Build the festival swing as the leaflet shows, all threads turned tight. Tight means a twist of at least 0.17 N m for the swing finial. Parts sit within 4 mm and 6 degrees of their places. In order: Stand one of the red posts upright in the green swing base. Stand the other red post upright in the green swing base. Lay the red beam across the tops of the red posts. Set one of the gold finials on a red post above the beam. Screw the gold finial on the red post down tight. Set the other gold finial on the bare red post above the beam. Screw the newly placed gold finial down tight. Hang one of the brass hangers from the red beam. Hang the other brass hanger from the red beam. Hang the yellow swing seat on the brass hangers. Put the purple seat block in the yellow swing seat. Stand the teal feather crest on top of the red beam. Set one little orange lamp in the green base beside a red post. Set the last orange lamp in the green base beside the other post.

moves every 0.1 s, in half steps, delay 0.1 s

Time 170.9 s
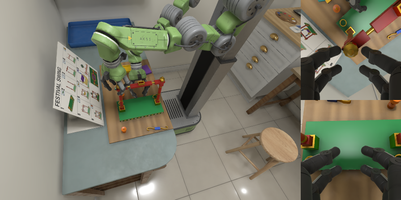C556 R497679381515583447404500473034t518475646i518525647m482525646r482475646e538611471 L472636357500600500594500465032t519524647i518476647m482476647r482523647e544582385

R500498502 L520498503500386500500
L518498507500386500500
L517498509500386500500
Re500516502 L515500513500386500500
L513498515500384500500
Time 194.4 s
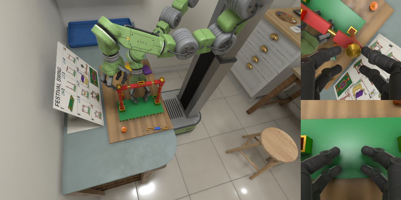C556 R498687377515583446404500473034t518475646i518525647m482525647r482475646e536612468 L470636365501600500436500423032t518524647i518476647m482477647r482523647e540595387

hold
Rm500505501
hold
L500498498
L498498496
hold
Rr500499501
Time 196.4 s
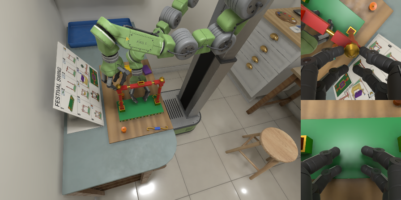C556 R498687377515583446404500473034t518475646i518525647m482525647r482475646e536612468 L470636364500600500436500423022t518520647i518482647m482490647r482510647e540595387

Rr500498502 Lt500498499i500502499m500502499r500498499
Lt500488496i500516494m500514493r500486493
Lt500479491i500529486m500527483r500473483
Lt500474487i500537479m500534476r500466476
hold
Rm500503501r500498501 L502496500500504502500t500475487
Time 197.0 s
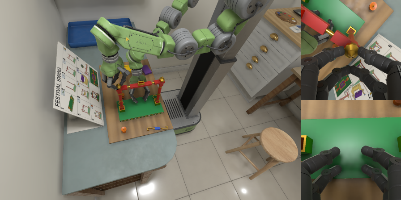C556 R498687377515583446404500473034t518475646i518525647m482526647r482475647e536612468 L470637364500600500436500423016t518517646i518484646m482495645r482505645e540595387

L502496502500510502500i500537479
Rm500502501 L502498504500516500500
L502498504498518498500
L502498502498514500500
L502498500500508500500
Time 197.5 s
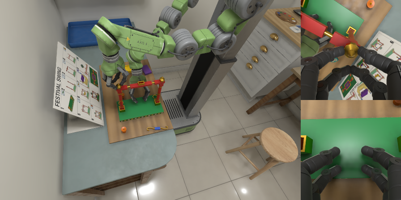C556 R498687377515583446404500473034t518475646i518525647m482526647r482475647e536612468 L470636365500600499428500430016t519517646i518484646m482495645r482505645e540596387

hold
hold
Rm500502501
Rm500501500 L502498502500504500500
Rr500499500 L502498502500508500500
L502498502500512500500
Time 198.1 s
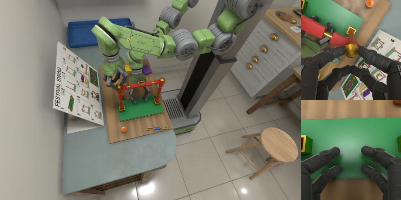C556 R498687377515583446404500473034t518475646i518525647m482526647r482475647e536612468 L470636365500600500426500433016t519517646i518484646m482495645r482505645e541596387

L502498502500514500500
Rr500499501 L502498502500510500500
hold
Rm500500501
hold
Lt498475488i501537479
Rr500500501 L500498500498498500500i501537479
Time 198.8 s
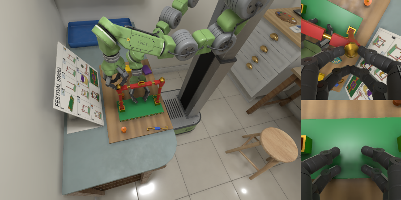C556 R498687377515583446404500473034t518475646i518525647m482526647r482474646e536612468 L470636365500600500422500438017t520517646i518484646m482495645r482505645e541596387

L500500500498490500500i502537479
L500502500500484500500i502537479
L500502498500482500500i502537479
L500502498500486500500i502537479
Rm500499500 Li502537479
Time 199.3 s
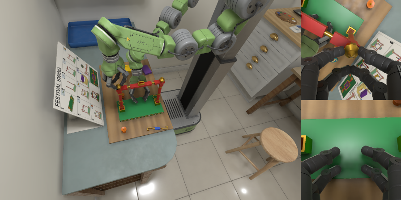C556 R498687377515583446404500473034t518475646i518525647m482526647r482474647e536612468 L470637364500600499430500428016t519517646i518484646m482495645r482505645e541596387

Rr500500501 Li502537479
L502500500500500500500i502537479
Li502537479
Li502536479
Lt500487495i501520492m500518491r500482491
Rr500501501 Lt500501500i500501500m500501500r500499500
Li500499500m500499500r500501500
L500502502t500501500i500499500m500499500r500501500
Rm500498500 Lt500501500i500499500m500499499r500501499
Lt500502500i500498500m500498499r500502499
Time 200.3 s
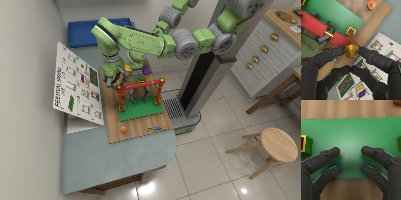C556 R498687377515583446404500473034t518475646i518525647m482526647r482475647e536612468 L470637364500600500432500427021t518519646i518482646m482493646r482507646e540596387

Lt500509500i500491500m500487500r500513500
Li500489500m500484501r500516501
Lt500505500i500489500m500486501r500514501
Lt500499501i500492501
Lt500497500
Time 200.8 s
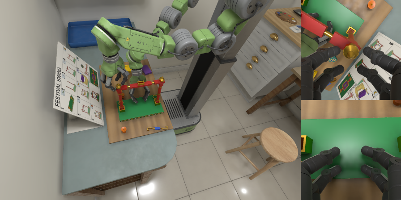C556 R498687377515583446404500473034t518475646i518525647m482525647r482475647e536612468 L470637364500600500432500427038t518528646i518473646m482479646r482521646e540596387

Li500502500
Lt500499500i500505500
Li500505500m500499500
hold
R504506504m500499499r500501500 Li500502500
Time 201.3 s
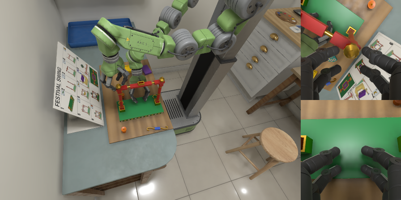C556 R498687377515583446404500473034t518475646i518525647m482525647r482475647e536612468 L470637364500600500432500427035t518525647i518474647m482475646r482524646e540596387

R504496504
R503482508
R499464514m500501500r500499500
R499460518m500501501
R499468518
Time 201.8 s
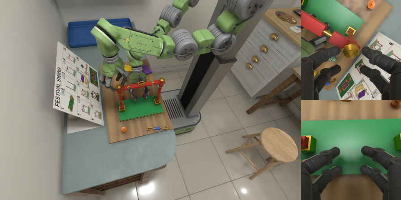C556 R498683379515583446404500473034t518475646i518525647m482524646r482475647e537611470 L470637364500600500432500427034t518525647i518475647m482475646r482524646e540596387

R499478512
hold
R500498502
hold
hold
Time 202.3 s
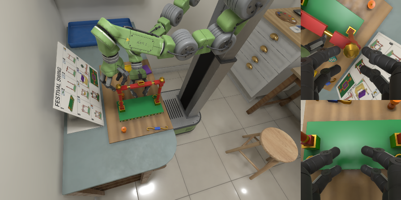C556 R498679381515583446404500473034t518475646i518525647m482525647r482475647e538610472 L470637364500600500432500427034t518525647i518475647m482475646r482524646e540596387

hold
hold
hold
R502500504
hold
hold
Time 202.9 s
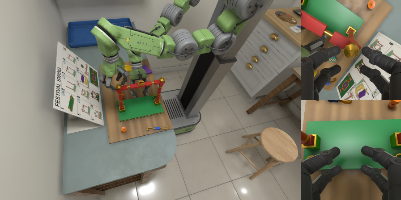C556 R498679381515583446404500473034t518475646i518525647m482525647r482475647e539610472 L470637364500600500432500427034t518525647i518475647m482475646r482524646e541596387

hold
Rt500497502i500502501m500503501r500498501
Rt500486504i500514503m500514503r500486503
Rt500473504i500531503m500531503r500469503
Rt500461500i500541500m500538500r500459500
Rt500468497i500535496m500535496r500465496
Rt500481496i500520496m500521496
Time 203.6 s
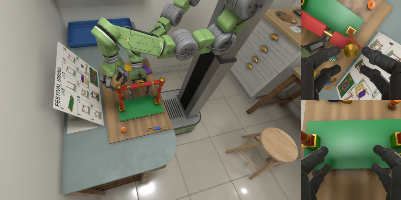C556 R498679381515583446404500473091t518447651i518554651m482553651r482446651e539610472 L470637364500600500432500427034t518525647i518475647m482475646r482524646e541596387

Rt500490497
Rr500497499
hold
Rt500501500r500501500
R493494512502502500500t500510500i500494500m500494500r500507500 L504484502498500504500
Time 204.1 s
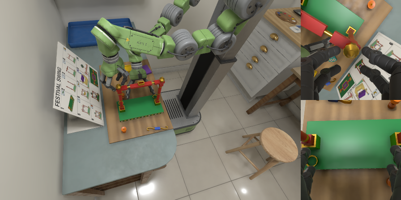C556 R498679381515583446404500473126t518425646i518573647m482573647r482426646e539610472 L470637364500600500432500427034t518525647i518475647m482475646r482524646e541596387

R480490529506504500500t500513500i500489500m500489500r500512500 L506460500497500510500
R465484548510506499500t500511500i500489500m500489500r500512500 L519452483495500512500
R454480565516508499500t500508500i500490499m500490499r500512500 L539460457493500508500
R447478574518510499500t500506500i500490499m500490499r500512500 L554474436492500504500
R443478578518510499500t500505500i500490500m500489500r500512500 L561488422492500501500
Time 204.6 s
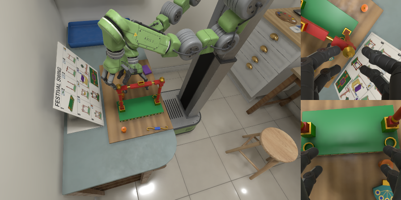C556 R490676391513587452403502477104t518440647i518560647m482560647r482441647e537608474 L474629359493600496432492427034t518525647i518475647m482475646r482524646e546595387

R441476578520510501500t500505500i500488500m500488500r500512499 L565498416492500499500
R441476578520510501500t500506500i500488497m500488497r500512494 L567500416492500499500
R441476580520510501500t500508500i500489493m500488492r500512489 L567498418492500499500
R441476580518510501500t500509500i500488487m500487486r500513486 L567498418492500499500
R441476580518512501500t500509496i500488487m500488487r500511490 L569502419492498499500
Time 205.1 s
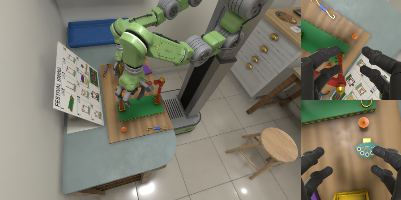C556 R474670412509594466401505488076t518450647i518542644m482541643r482461641e531603477 L491627337492599489432487428034t518525647i518475647m482475646r482524646e555599381

R441476578520512503500t500509492i500489491m500489492r500510494 L571504423490498499500
R441476580520510503500t500509489i500490496m500490497r500509498 L576510427490500499500
R443476580518510503500t500512488i500494499m500494500r500506500 L580516431492500499500
R441476580518512503500t500510492i500495500m500495500r500503500 L584522437492500499500
R441476578518512503500t500508495i500497500 L585526445492500499500
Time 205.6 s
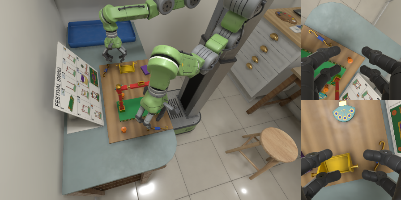C556 R457664434505598481400505499043t518467635i518525631m482524631r482477631e523597479 L511630315493598482432482429034t518525647i518475647m482475646r482525646e563605376

R443476576518512505500t500508499e462498506 L587532450490498499500e540522505
R447478576518512505500t500501499i500496499m500496499r500504499e464502506 L589536454492498499500e541520513
R454482565516508503500t500501498i500492497m500493497r500508497 L592536458492500499500
R465484548510506503500t500500499i500499500m500500499r500501500 L592536460492500499500
R480490527506504504500t500503501i500503501m500503501r500497501 L592540460492500499500
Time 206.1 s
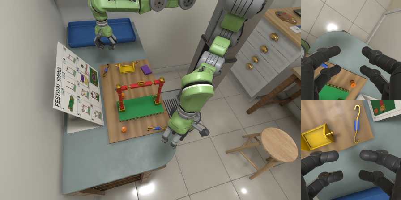C556 R441659454501600497400502510028t518475630i518519630m482519630r482481630e513595481 L535639301494597475432478430034t518525647i518475647m482475646r482525646e574612377

R495496512 L592542458492500499500
L590538458492500499500
Ri500501500 L586536461492498499500
L574532467492498499500
L557524476494500500500
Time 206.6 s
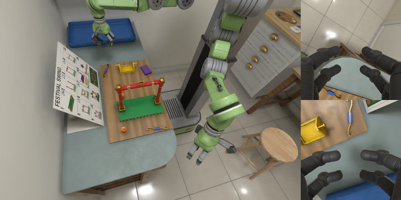C556 R438658458500600500401500512028t518478631i518522631m482522631r482478631e512594482 L560650289494595469432474431034t518525647i518475647m482475646r482525646e581620378

L533512488496500500500
L512504497
hold
hold
hold
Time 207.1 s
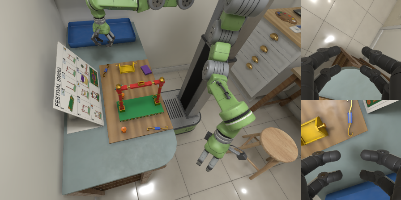C556 R438658458500600500401500512028t518478631i518522631m482522631r482478631e512594482 L568654285494594466432472432034t518525647i518475647m482475646r482525646e584622378

hold
R502500502e498498500 Le500508498
R502508502e496510498 L502508502
R502522502e498524500 L502522502e500526500
R500538502e496540498 L502536502e500538500
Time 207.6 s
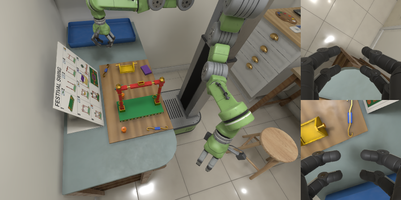C556 R438659458500600500401500512028t518478631i518522631m482522631r482478631e512595482 L568656285495594466432472432034t518525647i518475647m482475646r482525646e583624378

R500550502e496550498 L500548502e500550500
R502558502e498554498 L500556502e500554502
R502552502e498550498 L500552502e500548502
R502546502e498546498 L502548502e500546502
R502542502e498544498 L502542502e500544500
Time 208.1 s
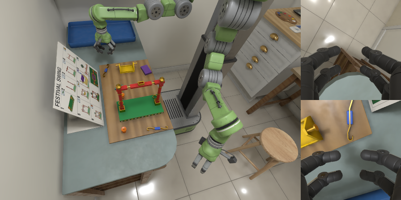C556 R438673458500600500401500512028t518478631i518522631m482522631r482478631e512608482 L568670285494594466432472432034t518525647i518475647m482475646r482525646e584636378

R502540502e498542498 L502538502e500544500
R502534502e498538498 L502532502e500540498
R502520502e498528498 L502518502e498530496
hold
hold
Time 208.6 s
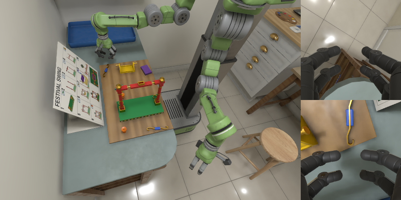C556 R438682458500600500401500512028t518478631i518522631m482522631r482478631e512618482 L568678285495594466432472432034t518525647i518475647m482475646r482525646e583647378

hold
hold
hold
R500518502
R500536502
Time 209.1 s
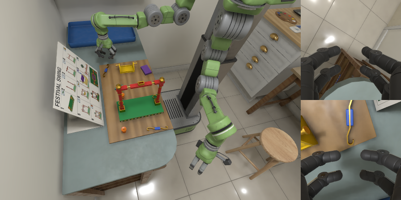C556 R438682458500600500401500512028t518478631i518522631m482522631r482478631e512618482 L568678285495594466432472432034t518525647i518475647m482475646r482525646e583647377

R502550502500502500500
R502554502
R502552502
R502544502
R502532502
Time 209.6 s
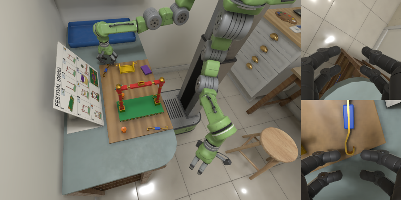C556 R438696458500600500401500513028t518478631i518522631m482522631r482478631e511623481 L568678285495594466432472432034t518525647i518475647m482475646r482525646e583647377

R502522502
hold
hold
hold
Rt500503500i500498500m500497500r500503500
Rt500505500i500495500m500495500r500505500
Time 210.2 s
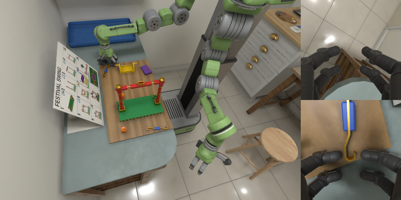C556 R438700458500600500401500512028t518478630i518522630m482522631r482478631e511625481 L568678285495594466432472432034t518525647i518475647m482475646r482525646e583647377

Rm500495500r500505500
R502502502i500496501m500495500r500505500
Rt500502501i500496501m500495500r500505500
Ri500496501m500495500r500505500
Rt500503500i500495500m500495500r500505500
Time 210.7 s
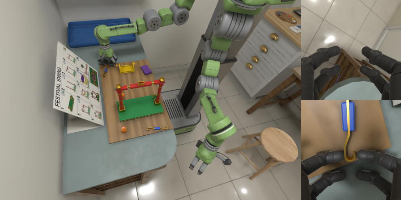C556 R438700458500600500401500512016t518484630i518516630m482514631r482486631e511625481 L568678285495594466432472432034t518525647i518475647m482475646r482525646e583647377

Rt500504500i500495500m500495500r500505500
Rt500499500i500499500m500495500r500505500
Rm500495500r500505500
Ri500501500m500495500r500505500
Rt500502499i500497499m500498498r500502498
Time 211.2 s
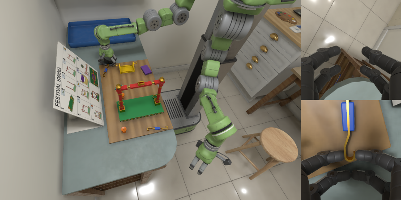C556 R438700458500600500401500512013t518484630i518514630m482507631r482493631e511625481 L568678285495594466432472432034t518525647i518475647m482475646r482525646e583647377

Rt500505499i500494498m500496497r500504497
hold
Ri500494498
Rt500504499m500496498r500504498
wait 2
R502492502
R502478500
R499458490
R499442484
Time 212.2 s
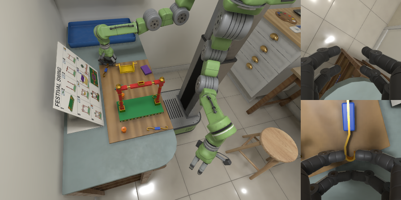C556 R438698458500600500401500512011t518486631i518513631m482506630r482494630e511624481 L568678285495594466432472432034t518525647i518475647m482475646r482525646e583647377

R499434480
R499428480
R499420480e489470487
R501414478e489472487
R506412472500494502500e497472486
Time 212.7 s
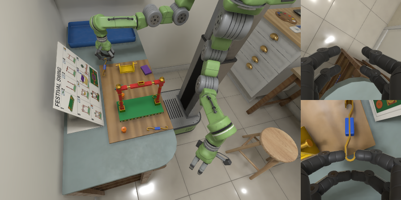C556 R438680452500600500401500512011t518486631i518513631m482506630r482494630e510617479 L568678285495594466432472432034t518525647i518475647m482475646r482525646e583647377

R518412465500484506500
R543432451499466510500
R564452436497450516500
R574464429499444520500
R576466427503442522500
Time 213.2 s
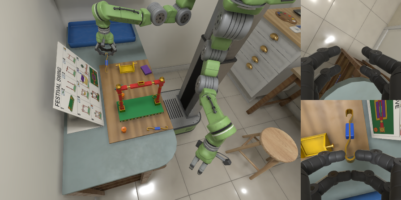C556 R446660439491600498401491489011t518486631i518513631m482506630r482494630e519613475 L568678285495594466432472432034t518525647i518475647m482475646r482525646e583647377

R576468427506440524500e557538486 Le500498500
R576468429506440524500e551540487 Le500496500
R576468429509442523500
R574466429511444523500
R574466429513446523500
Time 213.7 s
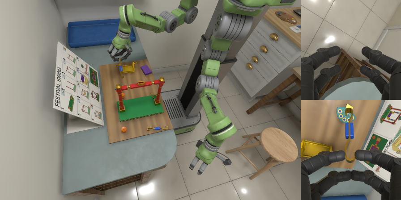C556 R466650419471595493427473438011t518486631i518513631m482506630r482494630e535622472 L568678285495594466432472432034t518525647i518475647m482475646r482525646e583647378

R576466427516446525500
R576468427518446527500
R574468429520446527500
R574466429522448529500
R574466429524450529500
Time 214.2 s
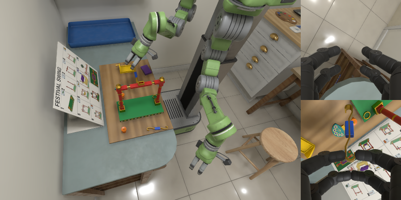C556 R486641399452587488476473407011t518486631i518513631m482506630r482494630e545624467 L568678285495594466432472432034t518525647i518475647m482475646r482525646e583647378

R574466429526452528500
R570470433526456526500
R557474448521466523500
R540482465515476517500
R521490483506488508500 L500498504
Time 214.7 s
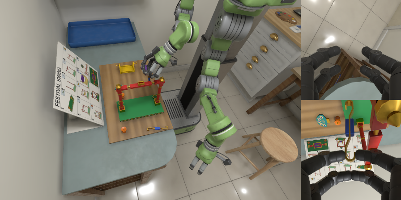C556 R504633380437576484521496402011t518486631i518513631m482506630r482494630e554623457 L568679285495594466432472432034t518525647i518475647m482475646r482525646e583647378

hold
hold
hold
hold
hold
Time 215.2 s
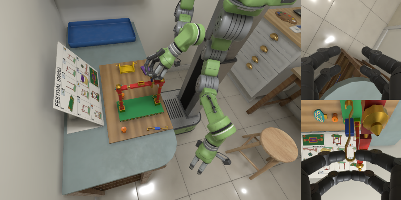C556 R506631378436574483526500403011t518486631i518513631m482506630r482494630e555623455 L568678285495594466432472432034t518525647i518475647m482475646r482525646e583647378

R506506500498500506500
R508516496495498510500
R509520489495498512500
R511518485495500512500
R511512481
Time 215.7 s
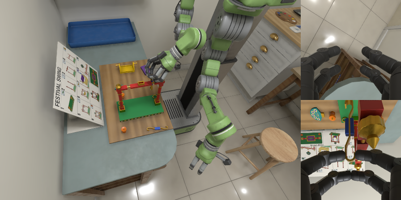C556 R507634376431570480527499404011t518486631i518513631m482506630r482494630e557626456 L568679285495594466432472432034t518525647i518475647m482475646r482525646e583647378

R511506479
R507508486
R504512494
R502516498
R502514500
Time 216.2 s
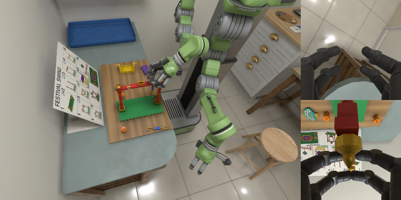C556 R509638371429568480526499404011t518486631i518513631m482506630r482494630e558627454 L568679285495594466432472432034t518525647i518475647m482475646r482525646e583647378

R502510502i500495498m500497498r500503498
Ri500494498m500496498
Rt500504498
hold
Rt500504497i500494497r500504498
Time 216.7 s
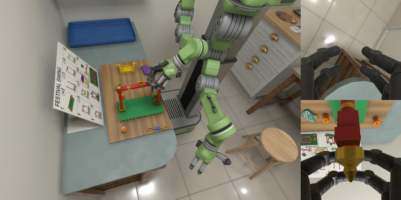C556 R509640371429568480527499404011t518486631i518513631m482506630r482494630e558628454 L568679285495594466432472432034t518525647i518475647m482475646r482525646e583647378

Rt500503498i500495498m500497498r500503498
Rt500501499i500498499m500499499r500501499
Rt500499500i500501500m500501500r500499500
Rt500499500m500501500r500499500
Rt500498500i500502500m500502500r500498500
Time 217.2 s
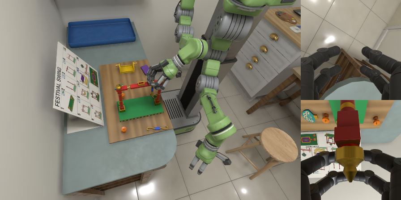C556 R509640371429568480527499404013t518485631i518514631m482507630r482493630e558628454 L568679285495594466432472432034t518525647i518475647m482475646r482525646e583647378

Rt500498500i500503500m500503500r500497500
Rt500495500i500506500m500507500r500493500
Rt500490501i500510499m500515500r500486500
Rt500487500i500513500m500519501r500482501
Rt500492499i500509499
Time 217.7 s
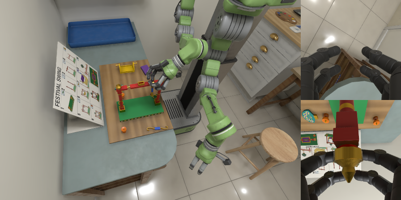C556 R509640371429568480527499404026t518478631i518520631m482514630r482485630e558628455 L568679285495594466432472432034t518525647i518475647m482475646r482525646e583647378

Rt500497499m500508500
hold
hold
Rr500499500
hold
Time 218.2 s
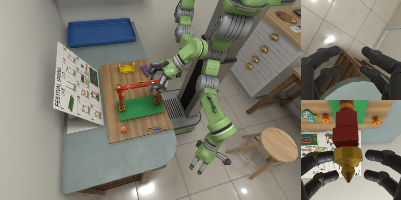C556 R509640371429568480527499404042t518470631i518529630m482529631r482472631e558628455 L568679285495594466432472432034t518525647i518475647m482475646r482525646e583647378

hold
hold
R510480505 L481492513500496504500
R515460511 L457486525503490508500
R504452524504494500500 L436480534505484510500
R484456539510490495500 L421478543507480512500
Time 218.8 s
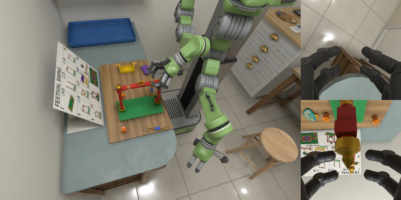C556 R511636371429568479527499404042t518471631i518529630m482529630r482471631e559626454 L563677288493594467436470429034t518525647i518475647m482475646r482525646e583646379

R457474555515486491500 L411474548507478514500
R434494564519480491500 L409474548507476516500
R424502569521478491500 L409474548509476515500
R424502569521478489500 L409474548509478515500
R426502567519478489500 L409472548509478515500
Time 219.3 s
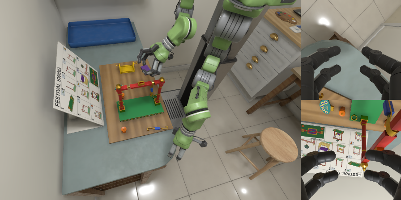C556 R498631386437575479542510410042t518471631i518529630m482529630r482471631e552625462 L539671300488595471456469416034t518525647i518475647m482475646r482525646e578642382

R428504567517476491500 L411474548509478515500
R426504569517476491500 L411474548509478515500e472486498
R424502569517476489500 L411474548509476515500e468486494
R426502569517476489500e457490513 L411474546511476513500
R426504569515474489500 L409474548511478513500
